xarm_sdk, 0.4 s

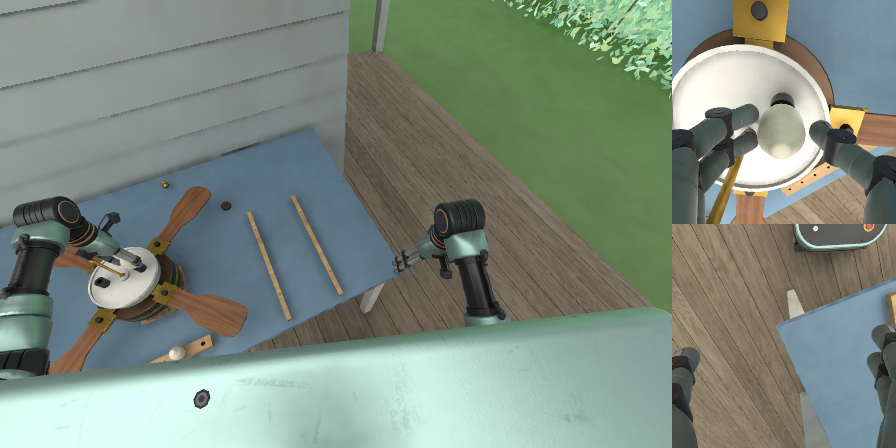R 358 -270 246, 0 0 -100, 0 100 0, 126, tips 0 -75 146, 12 74 147, -12 74 147. L 455 536 232, 0 0 -100, -36 -93 0, 38, tips 0 28 145, 12 -27 146, -12 -27 146. Base. Camera 119 -6 916, 50 -5 -87, -10 -99 0
right.set_servo_cartesian([357.9, -269.6, 246.0, -180.0, -0.1, -180.0])
right.set_gripper_position(850)
right.move_thumb(0.0, -74.9, 145.6)
right.move_index(11.5, 73.7, 146.7)
right.move_middle(-11.5, 73.7, 146.7)
left.set_servo_cartesian([455.2, 536.4, 232.4, -179.8, 0.1, -21.4])
left.set_gripper_position(258)
left.move_thumb(0.0, 28.3, 145.3)
left.move_index(11.5, -27.0, 146.5)
left.move_middle(-11.5, -27.3, 146.5)
base.move(0.0, 0.0, 0.0)

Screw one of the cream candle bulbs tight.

right.set_servo_cartesian([358.1, -269.6, 245.9, -180.0, -0.1, -180.0])
right.move_index(11.5, 73.6, 146.8)
right.move_middle(-11.5, 73.6, 146.8)
left.set_servo_cartesian([455.0, 537.2, 232.2, -179.9, 0.0, -21.2])
left.set_gripper_position(205)
left.move_thumb(0.0, 23.8, 145.3)
left.move_index(11.5, -22.5, 146.5)
left.move_middle(-11.5, -22.8, 146.5)
base.move(0.1, 0.0, 0.0)
